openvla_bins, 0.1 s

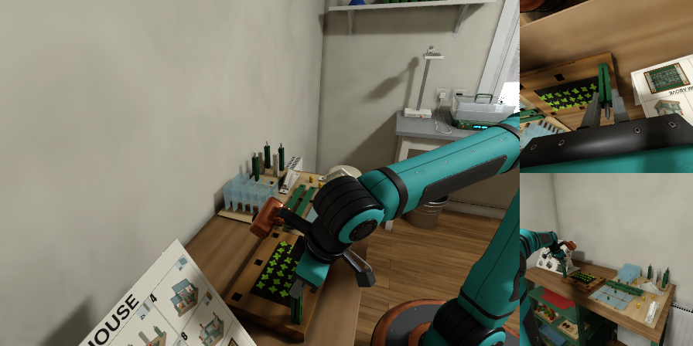R 77 228 588, -27 77 58, -43 44 -79, 19. Camera 620, -4 -88 -47

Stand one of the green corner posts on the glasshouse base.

128 131 129 128 128 128 0
